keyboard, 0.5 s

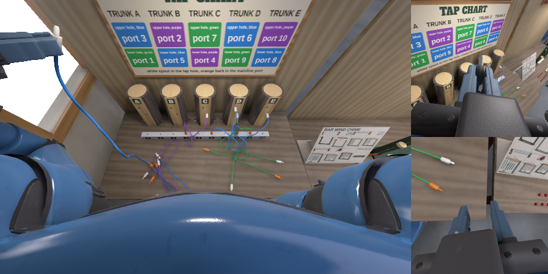R 549 645 113, 22 84 50, 91 -36 20, 36. L -293 146 274, 68 26 69, 71 -1 -70, 14. Base. Head 0 62. Camera 1738, 0 88 47, 100 0 0

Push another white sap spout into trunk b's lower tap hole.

L> x14
